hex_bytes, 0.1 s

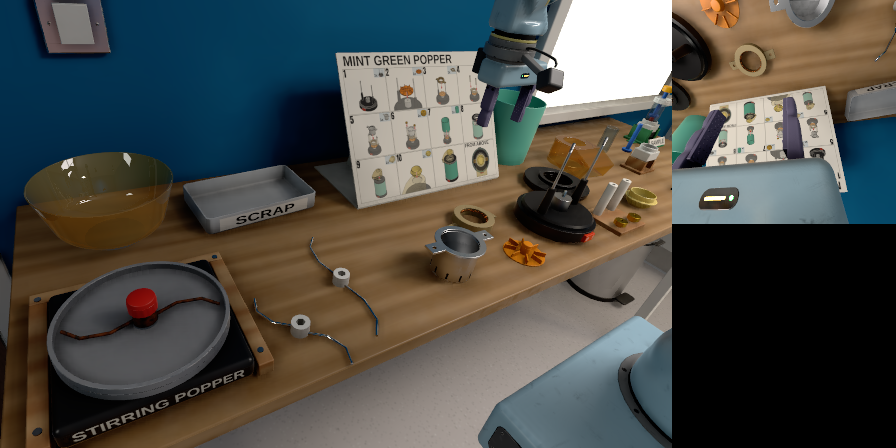R 260 200 618, 0 100 0, -86 0 -52, 72. Camera 440, 6 57 82, 99 -11 0

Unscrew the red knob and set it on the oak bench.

8008008008008007FF6AA
